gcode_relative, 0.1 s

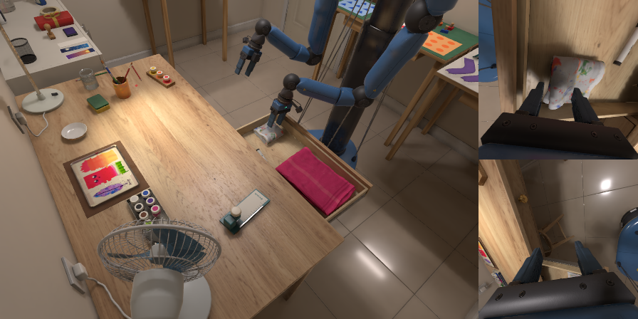R 418 -331 841, 46 1 -89, -89 -1 -46, 64. L 406 -69 697, 26 1 -96, 96 1 26, 54. Base. Camera 1207 647 1656, -41 -50 -76, -81 59 5

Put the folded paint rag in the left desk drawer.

T2 G91 G1 X-0.4 Y1.1 Z6.3
